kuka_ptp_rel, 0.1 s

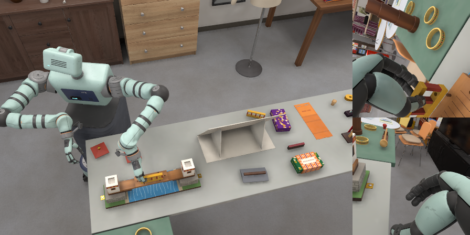R joints 107 37 -79 118 72 -92 157, 496 88 138, 11 49 -87, 99 -14 5, 42, tips 13 12 104, 17 66 105, 3 67 105. L joints 128 90 -117 103 -137 78 -144, 587 442 163, -6 32 -94, -95 -31 -4, 8, tips 13 -29 103, 19 -49 105, 4 -50 104. Torso joints 141. Base. Camera 1240 662 1445, -63 -6 -78, -10 99 0

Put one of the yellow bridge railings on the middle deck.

R: GRIP(42.0)
L: PTP_REL {A1 -0.22, A2 -0.02, A3 -0.01, A4 0.04, A5 -0.10, A6 -0.19, A7 0.25}
L: GRIP(0.0)
